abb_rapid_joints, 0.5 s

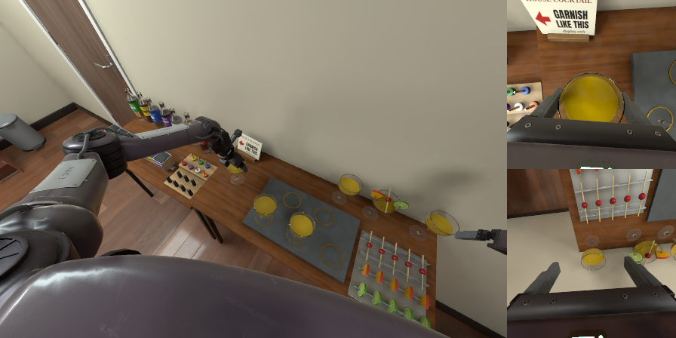R joints 85 104 -99 101 -56 -7 104, 389 -578 282, 33 -11 -94, 32 95 0, 110. L joints 64 40 -88 72 -50 -14 88, 601 208 147, 30 -15 -94, -45 -89 0, 94. Torso joints 938. Base. Camera 126 16 819, 56 14 -81, 23 -97 0
T_ROB_R: MoveAbsJ [84.9,104.2,-99.3,101.1,-55.7,-6.7,104.0], vmax, fine, tool0;
T_ROB_R: g_MoveTo 110.0;
T_ROB_L: MoveAbsJ [64.3,39.7,-87.6,72.0,-49.9,-14.3,87.6], vmax, fine, tool0;
T_ROB_L: g_MoveTo 94.0;
Set_torso [938.0];
Set_base [0.0,0.0,0.0];

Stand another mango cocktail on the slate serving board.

T_ROB_R: MoveAbsJ [84.9,104.2,-99.4,101.2,-55.6,-6.8,104.0], vmax, fine, tool0;
T_ROB_L: MoveAbsJ [64.5,30.5,-87.6,74.9,-53.0,-21.3,95.3], vmax, fine, tool0;
T_ROB_L: g_MoveTo 88.0;
Set_base [0.1,0.2,0.0];
